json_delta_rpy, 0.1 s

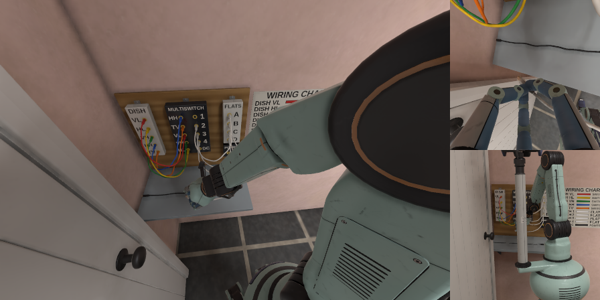R 371 166 1010, 45 36 -82, -49 -66 -56, 0, tips 0 0 142, 9 3 145, -10 2 144. Base. Head -25 43. Camera 47 176 1544, 66 -31 -69, -42 -91 0

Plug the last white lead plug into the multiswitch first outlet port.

{"arm": {"position": {"x": 2.9, "y": -2.3, "z": 18.1}, "rotation": {"roll": 0.6, "pitch": -1.5, "yaw": -4.1}, "grip": 0.24}}
